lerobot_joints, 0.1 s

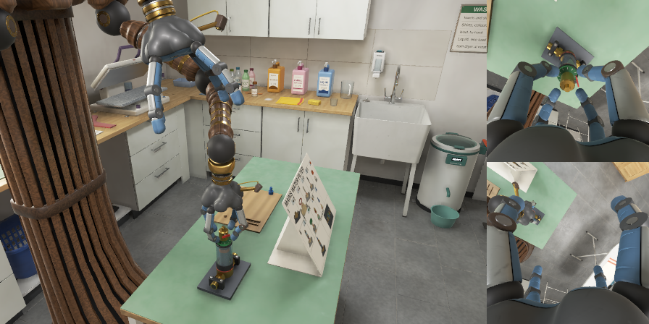R joints 60 108 -86 113 90 -76 155, 713 -292 647, 34 -3 -94, -16 -99 -3, 195, tips 0 -110 179, 109 0 179, 0 109 179, -109 0 179. L joints 6 63 -93 68 65 -78 -127, 684 -110 195, 0 0 -100, 98 -22 0, 55, tips 0 38 179, 37 0 179, 0 -37 179, -38 0 179. Torso joints 675. Base. Camera 1048 -890 847, -32 84 -43, 94 35 0
{"right_j1.pos": 59.7, "right_j2.pos": 107.6, "right_j3.pos": -86.5, "right_j4.pos": 113.0, "right_j5.pos": 90.1, "right_j6.pos": -76.1, "right_j7.pos": 155.4, "right_grip.pos": 100, "right_thumb_x.pos": 0.0, "right_thumb_y.pos": -109.6, "right_thumb_z.pos": 178.9, "right_index_x.pos": 109.4, "right_index_y.pos": 0.0, "right_index_z.pos": 179.0, "right_middle_x.pos": 0.0, "right_middle_y.pos": 109.4, "right_middle_z.pos": 179.0, "right_ring_x.pos": -109.4, "right_ring_y.pos": 0.0, "right_ring_z.pos": 179.0, "left_j1.pos": 6.1, "left_j2.pos": 62.7, "left_j3.pos": -93.0, "left_j4.pos": 68.3, "left_j5.pos": 65.3, "left_j6.pos": -77.5, "left_j7.pos": -126.8, "left_grip.pos": 28, "left_thumb_x.pos": 0.0, "left_thumb_y.pos": 38.0, "left_thumb_z.pos": 178.9, "left_index_x.pos": 36.6, "left_index_y.pos": 0.3, "left_index_z.pos": 178.6, "left_middle_x.pos": -0.2, "left_middle_y.pos": -36.9, "left_middle_z.pos": 178.8, "left_ring_x.pos": -38.0, "left_ring_y.pos": 0.2, "left_ring_z.pos": 179.0, "t1.pos": 675.5, "forward.pos": 0.0, "left.pos": 0.0, "turn_left.pos": 0.0}

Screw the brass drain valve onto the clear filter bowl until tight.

{"right_j1.pos": 59.7, "right_j2.pos": 107.6, "right_j3.pos": -86.4, "right_j4.pos": 113.0, "right_j5.pos": 90.1, "right_j6.pos": -76.1, "right_j7.pos": 155.3, "right_grip.pos": 100, "right_thumb_x.pos": 0.0, "right_thumb_y.pos": -109.6, "right_thumb_z.pos": 178.9, "right_index_x.pos": 109.4, "right_index_y.pos": 0.0, "right_index_z.pos": 179.0, "right_middle_x.pos": 0.0, "right_middle_y.pos": 109.4, "right_middle_z.pos": 179.0, "right_ring_x.pos": -109.4, "right_ring_y.pos": 0.0, "right_ring_z.pos": 179.0, "left_j1.pos": 6.3, "left_j2.pos": 59.2, "left_j3.pos": -87.8, "left_j4.pos": 68.6, "left_j5.pos": 60.1, "left_j6.pos": -80.8, "left_j7.pos": -103.9, "left_grip.pos": 28, "left_thumb_x.pos": 0.0, "left_thumb_y.pos": 37.7, "left_thumb_z.pos": 178.9, "left_index_x.pos": 36.8, "left_index_y.pos": 0.3, "left_index_z.pos": 178.6, "left_middle_x.pos": -0.2, "left_middle_y.pos": -37.1, "left_middle_z.pos": 178.7, "left_ring_x.pos": -36.9, "left_ring_y.pos": 0.2, "left_ring_z.pos": 179.0, "t1.pos": 674.4, "forward.pos": 0.0, "left.pos": 0.0, "turn_left.pos": 0.0}
